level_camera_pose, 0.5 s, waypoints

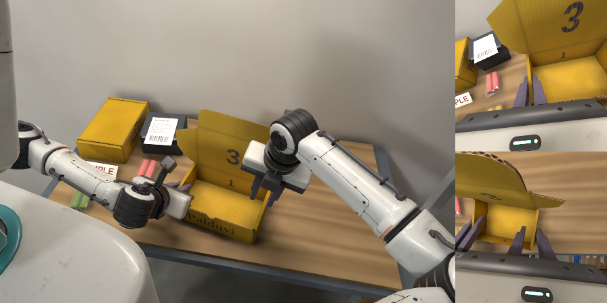R 103 596 451, -7 97 22, 93 14 -35, 30. L -89 660 523, 23 67 71, 93 8 -37, 11. Base. Camera 1517, 3 71 71, 100 -4 0
R526649363493597522593514465030 L478665381523567571593508463011 B500500500

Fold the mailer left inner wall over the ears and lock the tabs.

R502643377466591525587540470000 L478667381520567571593511464005
